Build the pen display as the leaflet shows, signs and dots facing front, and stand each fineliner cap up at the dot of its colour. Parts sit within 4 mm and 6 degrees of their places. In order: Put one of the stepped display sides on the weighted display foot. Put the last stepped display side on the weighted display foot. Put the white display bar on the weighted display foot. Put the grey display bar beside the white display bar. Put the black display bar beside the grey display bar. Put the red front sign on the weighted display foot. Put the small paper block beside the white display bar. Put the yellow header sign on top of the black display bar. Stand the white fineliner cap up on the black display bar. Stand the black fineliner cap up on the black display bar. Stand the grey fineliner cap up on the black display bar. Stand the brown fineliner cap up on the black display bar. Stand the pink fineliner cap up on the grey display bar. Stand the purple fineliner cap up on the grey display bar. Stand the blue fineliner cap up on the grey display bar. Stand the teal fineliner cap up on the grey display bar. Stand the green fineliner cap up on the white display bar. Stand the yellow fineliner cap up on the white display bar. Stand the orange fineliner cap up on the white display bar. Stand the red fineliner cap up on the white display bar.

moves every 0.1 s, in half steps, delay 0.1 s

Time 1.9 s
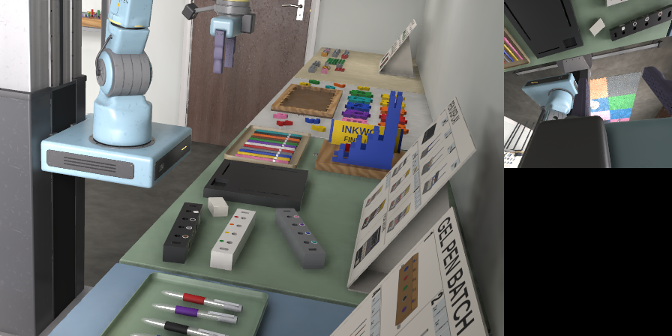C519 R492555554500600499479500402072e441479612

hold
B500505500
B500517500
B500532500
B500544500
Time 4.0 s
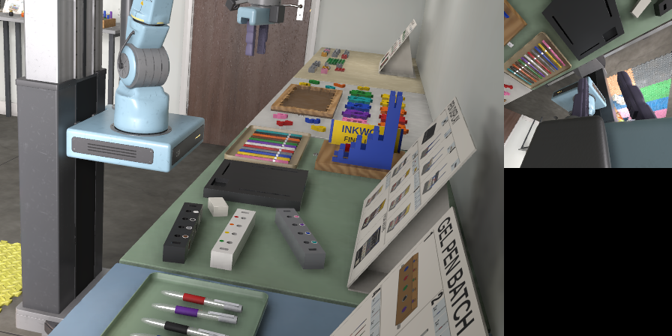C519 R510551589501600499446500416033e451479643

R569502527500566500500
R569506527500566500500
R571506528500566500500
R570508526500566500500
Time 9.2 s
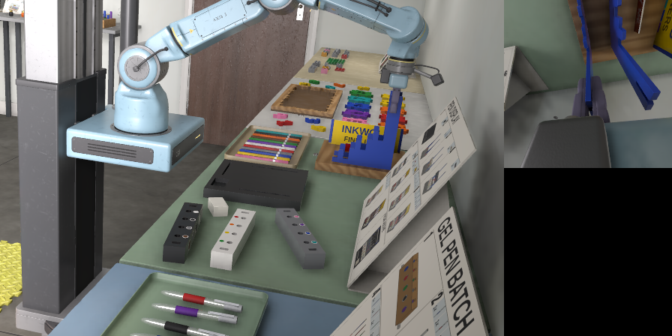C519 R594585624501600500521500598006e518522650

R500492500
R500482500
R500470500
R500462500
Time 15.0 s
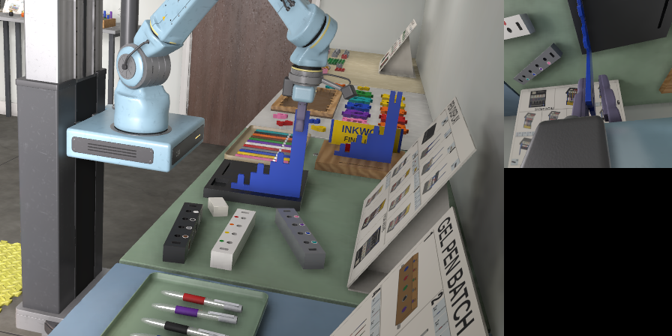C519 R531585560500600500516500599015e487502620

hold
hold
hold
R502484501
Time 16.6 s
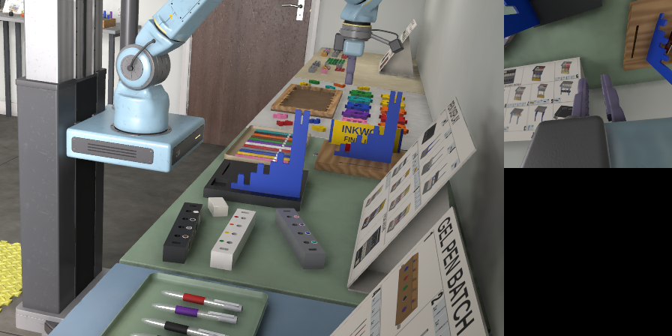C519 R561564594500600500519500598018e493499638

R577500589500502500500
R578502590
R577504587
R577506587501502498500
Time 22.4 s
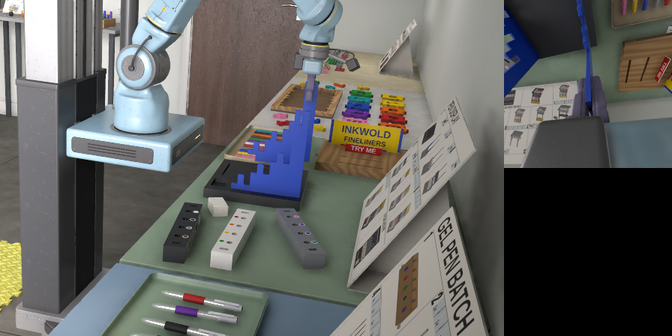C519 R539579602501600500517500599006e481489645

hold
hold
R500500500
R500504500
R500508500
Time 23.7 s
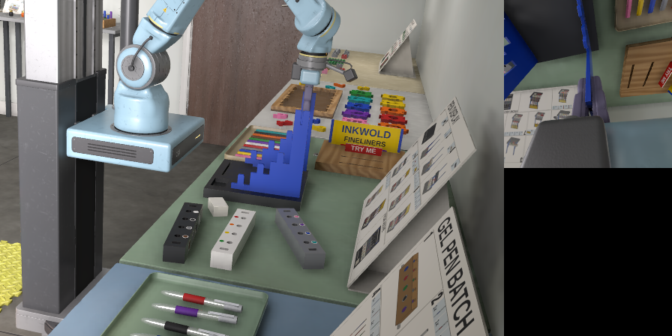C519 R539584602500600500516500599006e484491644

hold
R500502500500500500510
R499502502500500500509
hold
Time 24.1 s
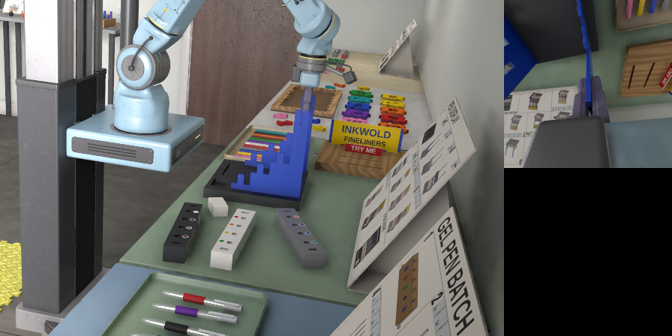C519 R539585602500600500516500599014e484491644

R500498500
R501498498
R500498496
R498498495
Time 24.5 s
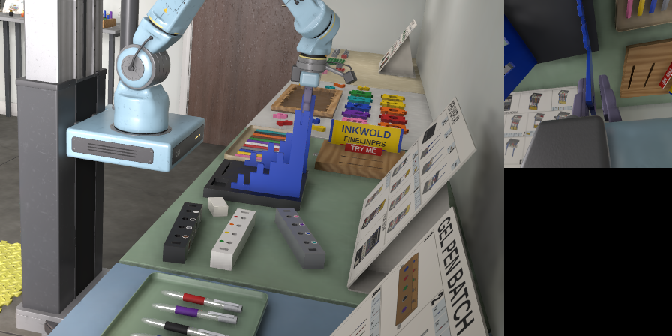C519 R539585602501600500516500599015e484491644

hold
hold
hold
hold
R502486501
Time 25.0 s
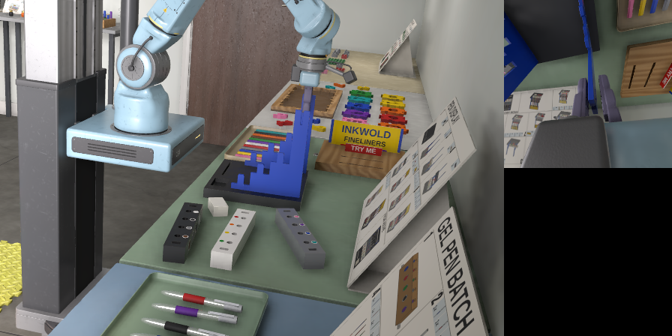C519 R538584601500600500516500599015e484491644

R500466500
R499442497500498500500
R495426487500494500533
R483438449500478500500
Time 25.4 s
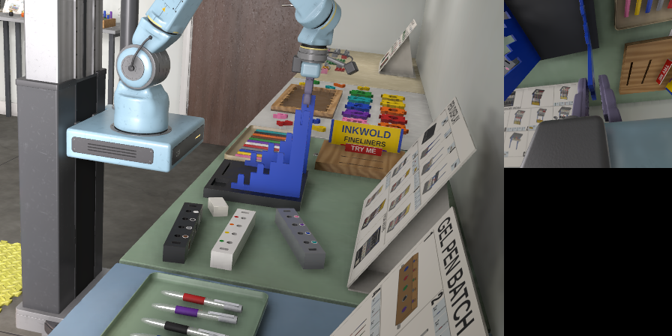C519 R538577601501600500516500599015e481489645

R469462409500458500500
R462484388499450502500
R461494385499448502500
R463504386502446501500
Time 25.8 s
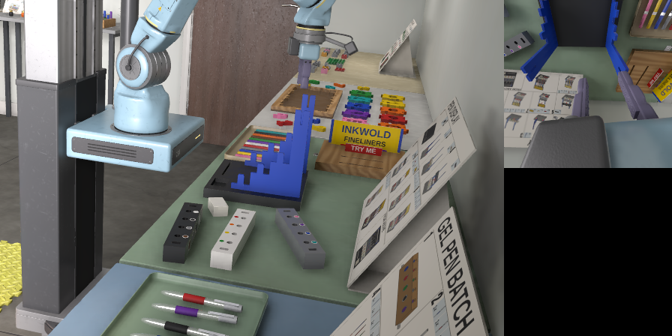C519 R533567584500600500489501599048e478489638

R461510385502446501500e495530420
R460516387500448500500e491534418
R461522385498448499500
R464530387498448499500
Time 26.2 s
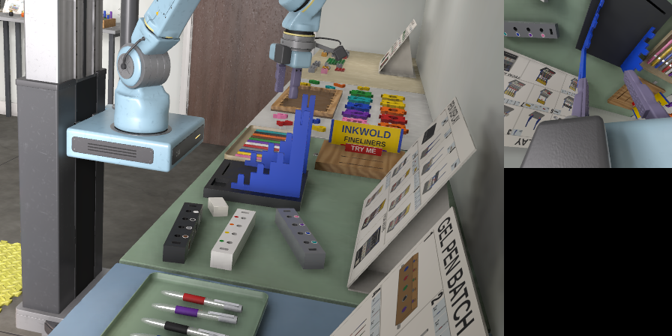C519 R523570556500600500446500584048e477498616

R464534391500448500500
R462542392500450500500
R464550396500452500500
R468560402500454500500
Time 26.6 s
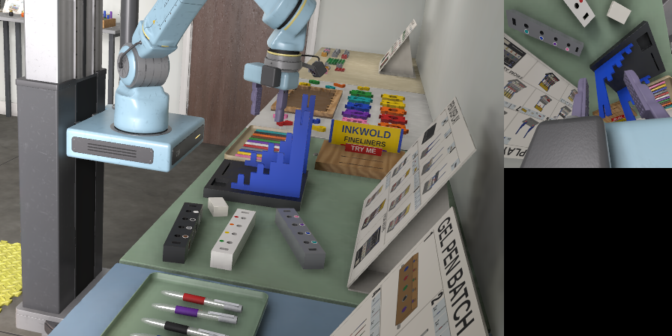C519 R516578531500600500418500558048e475512597

R472570408498458499500
R475584419498462499500
R476596430498468499500
R484600450498476499500
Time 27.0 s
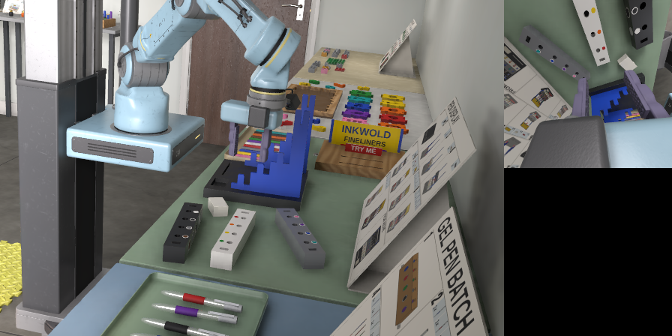C519 R509594512500600500405500530048e474532582

R491596469498484499500
R498572486
R500546496500498500500
R502520501
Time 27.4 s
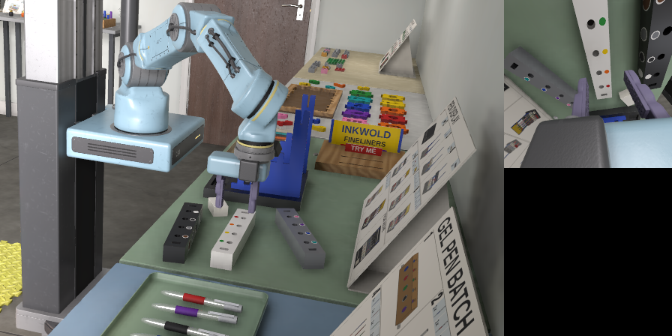C519 R508612506500600500402500521048e474542577

hold
hold
hold
R503510499
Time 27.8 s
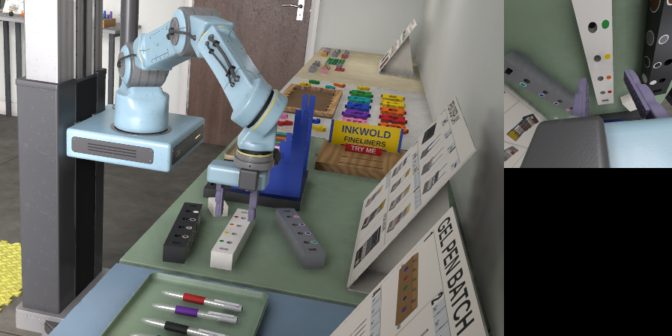C519 R508614506500600500402500521048e474543577

R503520499
R503536499
R500542500
R500536500
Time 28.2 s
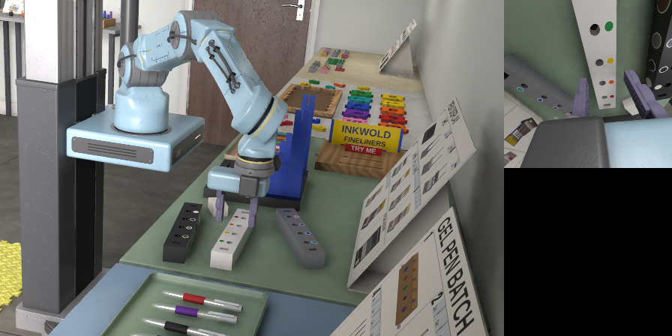C519 R508618505500600500402500521048e474545576

R500520500498500499490
R497510501
R493504501
hold
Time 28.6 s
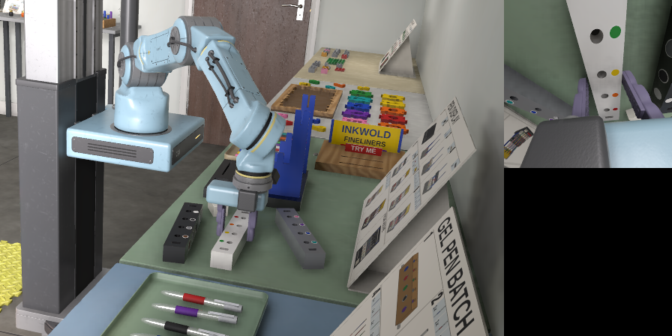C519 R508623506501600499402501521040e474547576

hold
R500500500500500500462
hold
hold
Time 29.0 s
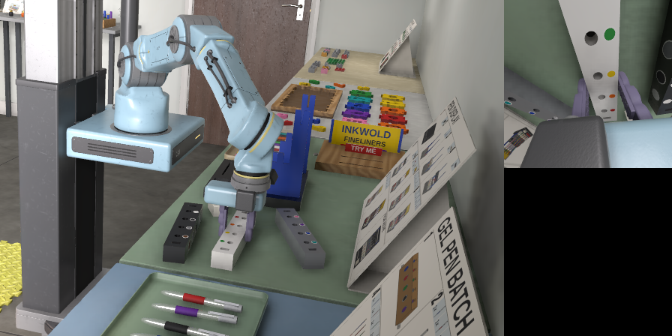C519 R507624506501600499402501521037e474546576

hold
R500498500
R500486500
R500474500
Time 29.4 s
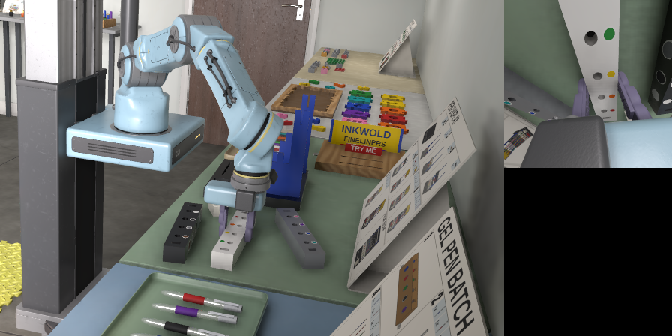C519 R507623506501600499402501521036e474546576

R500470500
R500472500
R500482500
hold
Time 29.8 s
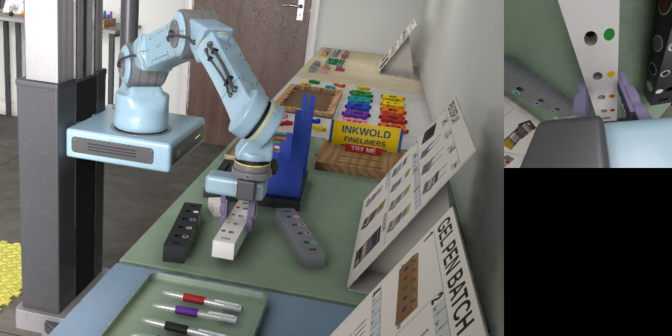C519 R507617506501600499402501521036e474543577

hold
R498482504
R499460511e489470508
R498434535
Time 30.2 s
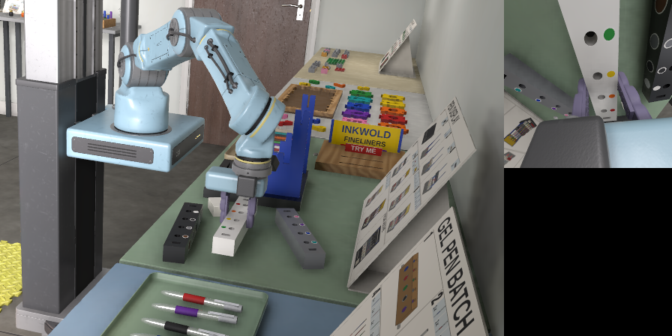C519 R507615506501600499402501521036e473540578

R495426560
R496430585500498500500
R495450596
R496464607502498501500
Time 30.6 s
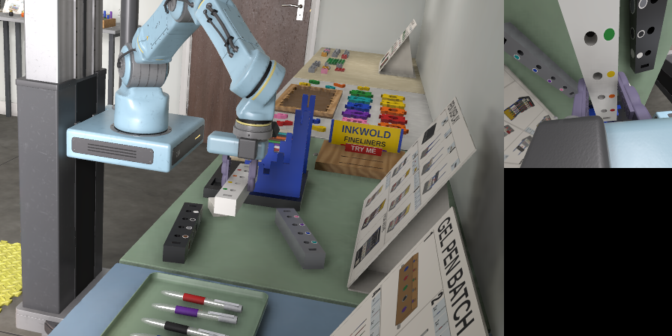C519 R506602518501600498402501520036e470523586

R498472613
R498482617502498501500
R500492618
R501500616
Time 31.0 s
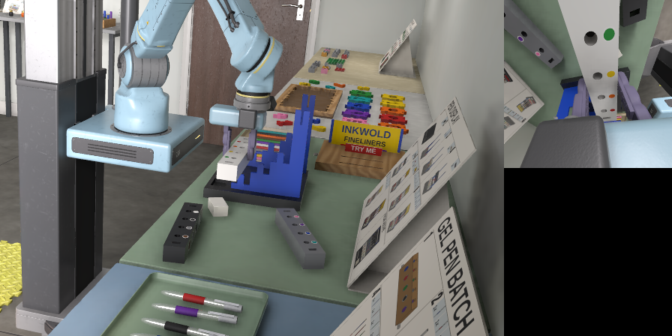C519 R505596542501600499402501519036e468504602

R503506615502498501500
R508514615e496464554
R513522614500498500500
R518534596
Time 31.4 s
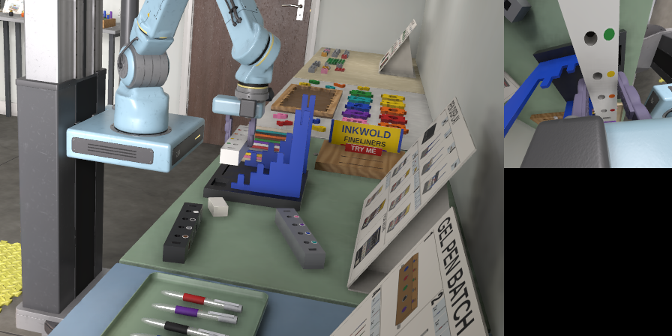C519 R506598571501600499402501518036e467492619

R525544577
R525542548
R519530520
R510516503
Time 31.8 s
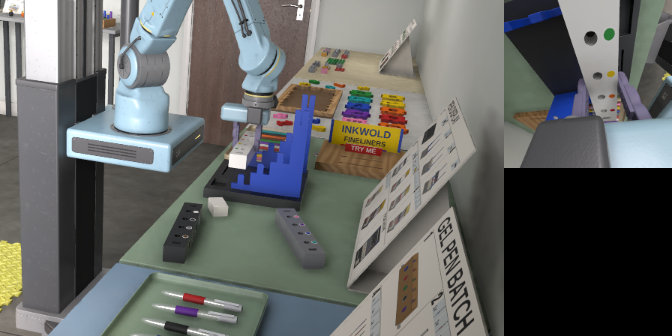C519 R511607585501600499401501517036e473494621

hold
hold
hold
R500500500
R501504503
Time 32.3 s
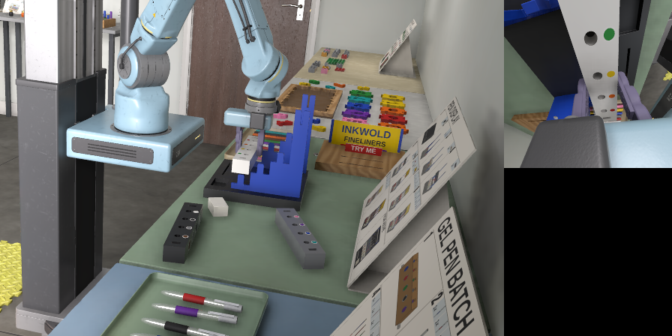C519 R512608585501600499401501517036e473494620

R501508503
R502510501
R500510500
R500508500
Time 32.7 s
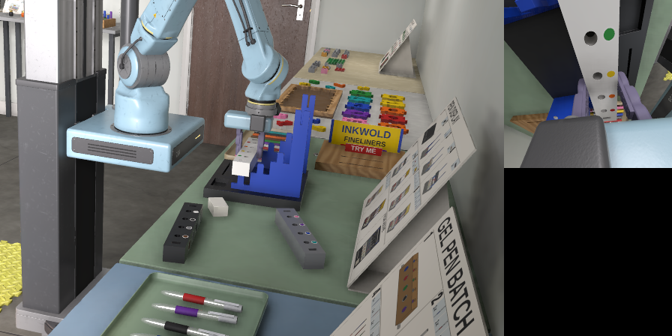C519 R512610586501600499401501517036e474495620

R500508500
R500510500
R498512499
R498510499
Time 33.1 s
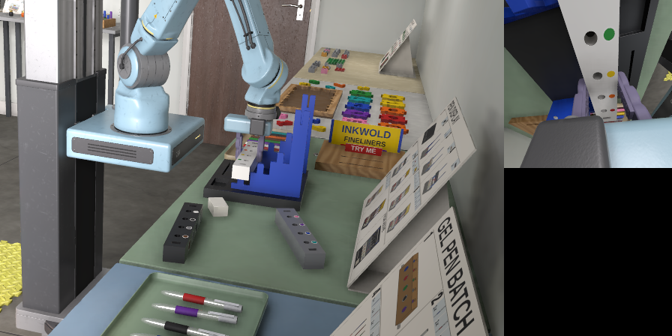C519 R512612586501600499401501517036e476497618

R500510500
R500510500
R500508500
R500504500
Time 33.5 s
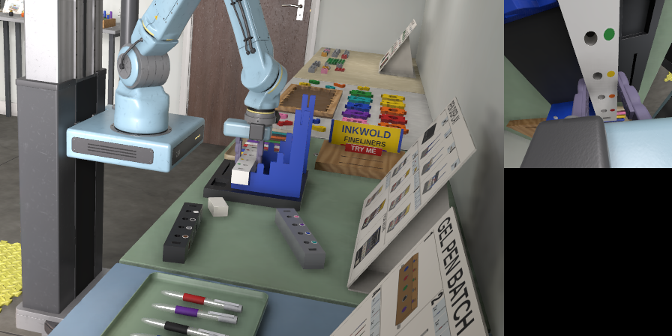C519 R512615585501600499401501517036e476498618

R500504500500498500510
hold
hold
hold
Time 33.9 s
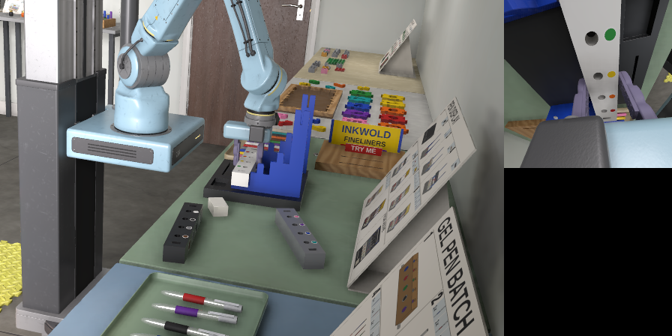C519 R512616585501600499401501516045e477498617

R502498501
R504498500
R504498500
hold
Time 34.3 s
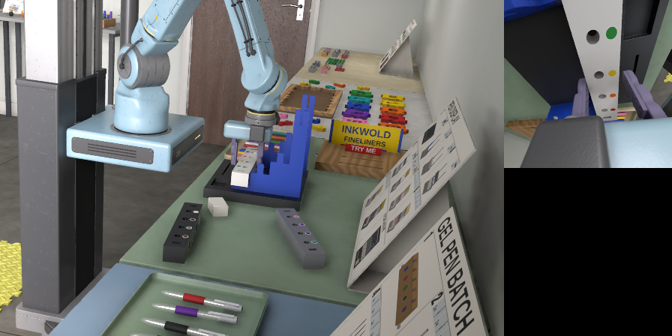C519 R512615585501600499401501516047e477498617

hold
R501484498500502500500
R502466496
R502434496
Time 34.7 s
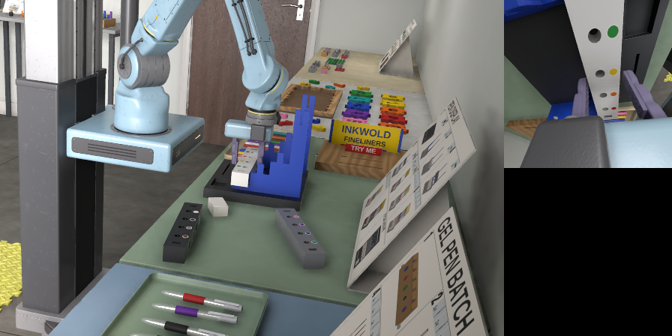C519 R513613585501600499401501517047e476496619

R501408494500500500503
R503392484500498500500
R510388471500496500500
R517392457502494501500
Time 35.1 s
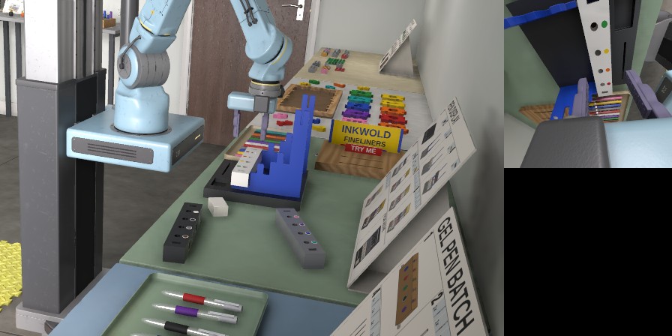C519 R514592583501600499401501516050e467489627

R521400444502490501500
R525416426500488500500e499512470
R530430412500486500500
R534452399500484500500
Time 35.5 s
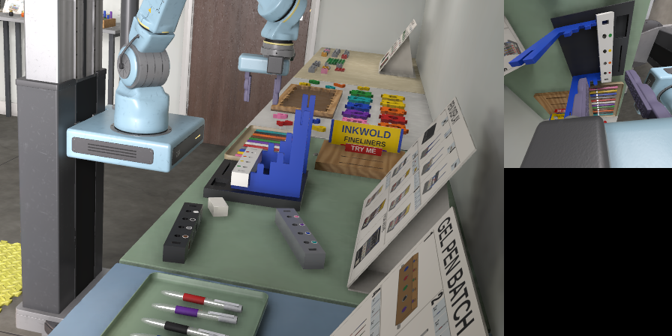C519 R518573572501600499401501510050e466489625

R540474392500482500500
R539500390500482500500
R538522392500482500500
R535546397500484500500
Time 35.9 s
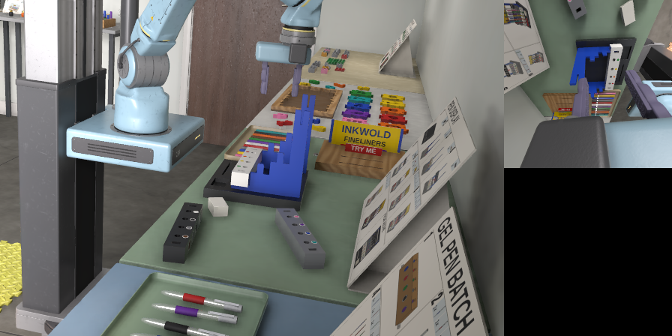C519 R527566546501600500400501496050e476506605

R532564404498484499500
R528584416498486499500
R524598429500488500500
R519610443500490500500
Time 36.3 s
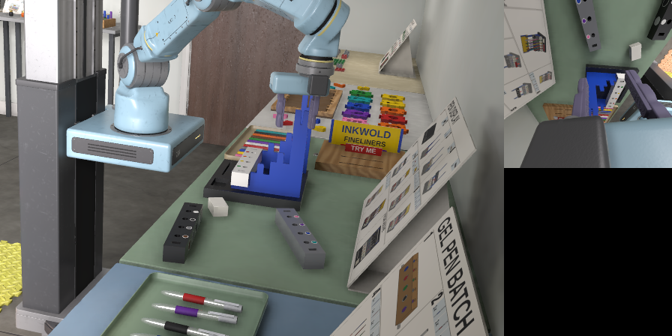C519 R533580527501600500401501485050e485529590

R515616456
R510612471498496499500
R506606483
R504578493
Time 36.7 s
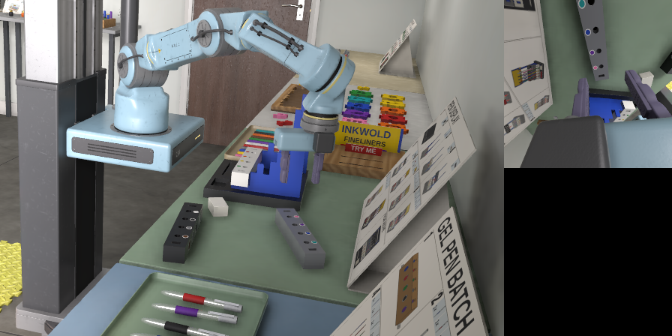C519 R536604519500600500402500480050e488547584

R502548496
R501522498
R500508500
hold
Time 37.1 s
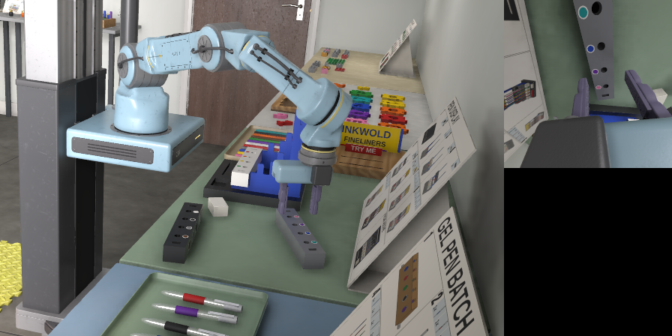C519 R537613518501600500402501480050e489550583

hold
R500512500500498500500
R500524500
R500538500
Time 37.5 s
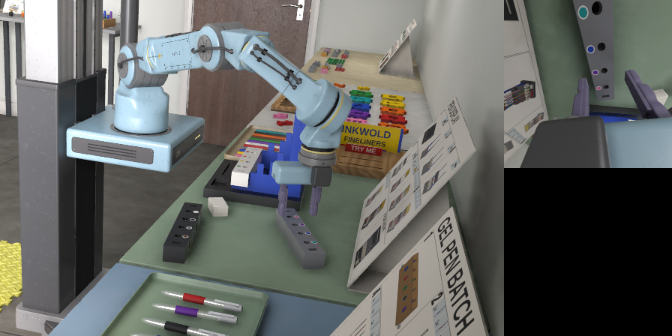C519 R537614518501600499402501480050e488550583

R500544500
R500536500
R498522499500500500489
R496510500
